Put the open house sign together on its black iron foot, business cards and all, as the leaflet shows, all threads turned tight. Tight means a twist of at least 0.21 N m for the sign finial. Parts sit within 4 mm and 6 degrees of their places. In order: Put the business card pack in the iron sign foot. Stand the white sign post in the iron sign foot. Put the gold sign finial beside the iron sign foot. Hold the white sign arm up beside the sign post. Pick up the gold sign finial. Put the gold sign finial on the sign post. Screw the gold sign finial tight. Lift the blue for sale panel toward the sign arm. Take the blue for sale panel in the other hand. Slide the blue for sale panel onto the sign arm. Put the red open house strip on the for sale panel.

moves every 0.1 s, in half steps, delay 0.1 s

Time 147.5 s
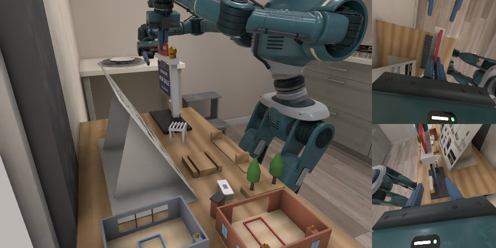C523 R467543518531548418406500465055e515510601 L476528491491597523593500536004e531499429

L500506500505500502500
L500506500504500502500
L501506498504500502500
L501506498
L501506498503500499500
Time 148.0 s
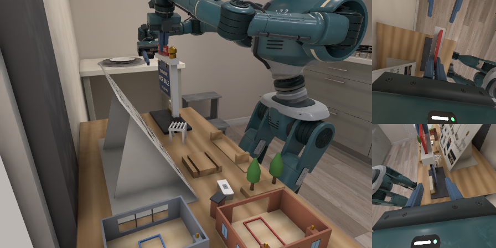C523 R467543519531548418406500465055e515510601 L477529491489596527593500536004e531502426

L500506500
L498508499
hold
hold
L499508497500500500522
hold
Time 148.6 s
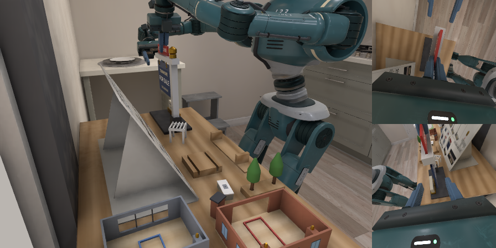C523 R467543519531548418406500465055e515510601 L477529491490595528593500536004e531502425

hold
L501498503
hold
hold
L501496498500500500520
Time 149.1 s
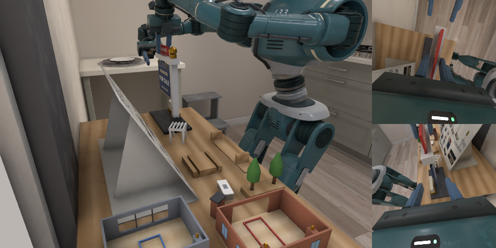C523 R467543518531548418406500465055e515510601 L477530491490595528593500536026e531503425

L502488496
L503476493500500500537
L508462486
L521454479500500500532
L535448472
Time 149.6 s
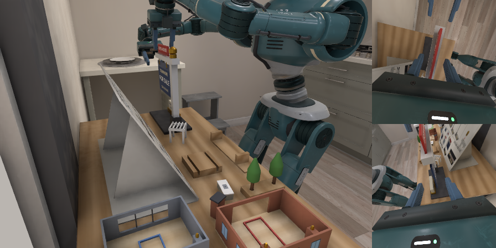C523 R467543519531548418406500465055e515510601 L478525489489595528593500536055e531500424

L554454463500500500516
L570466457
L579482452e528492423
L585498448
L582510454
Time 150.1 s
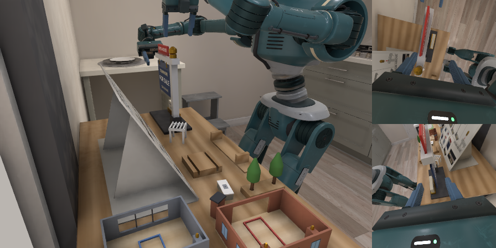C523 R467543518531548418406500465055e515511601 L494515479489595528593500536080e536496408

L571520460
L553524469
L535520481
L519512491
L508506497500500500500
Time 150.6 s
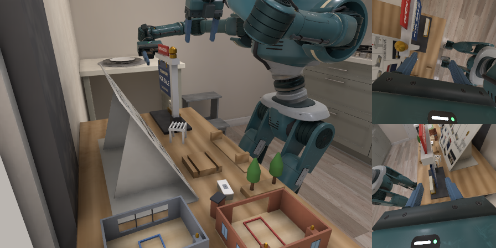C523 R467543518531548418406500465055e515511601 L511519469489595528593500536080e543501394

hold
hold
hold
hold
hold
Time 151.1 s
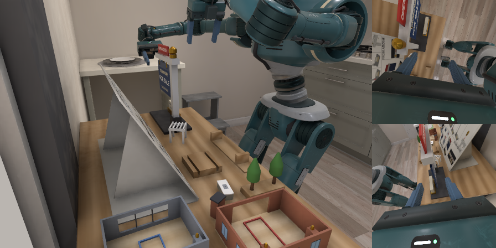C523 R467543518531548418406500465055e515511601 L512520469489595528593500536080e544502393

hold
hold
hold
hold
hold
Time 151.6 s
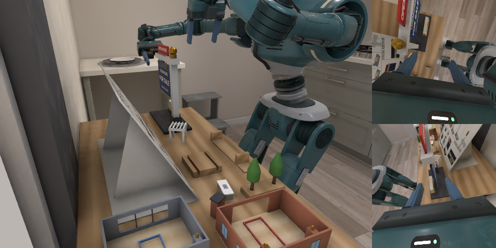C523 R467543518531548418406500465055e515511601 L512520469489595528593500536080e544502393

done
